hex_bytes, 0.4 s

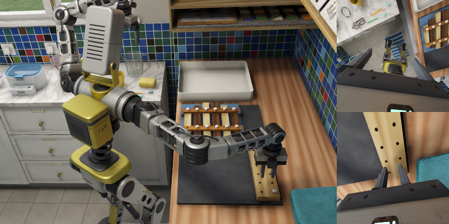R 326 1036 945, 0 100 1, 100 0 -6, 28. L -228 705 1515, 0 100 0, 79 0 -62, 110. Base. Camera 1132, -3 60 80, 100 6 0

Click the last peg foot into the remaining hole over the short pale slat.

63291D8F6800800800BEC800800800800800800000800800800
